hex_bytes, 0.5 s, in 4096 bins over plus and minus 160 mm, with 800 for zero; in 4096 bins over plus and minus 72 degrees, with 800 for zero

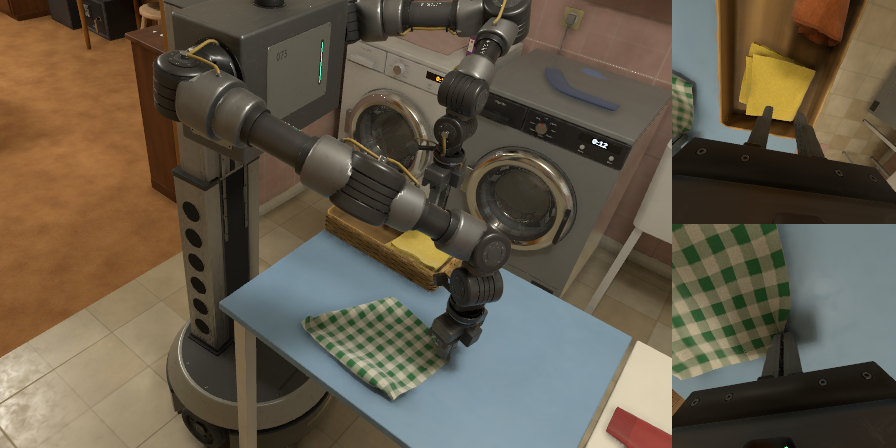R 302 888 722, -5 100 7, 79 0 62, 2. L 304 759 1051, 0 100 0, 63 0 77, 31. Base. Camera 903, 5 62 78, 100 -9 0

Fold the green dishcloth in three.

7BA7EC7448098037FEF89800800800800800800B70800800800
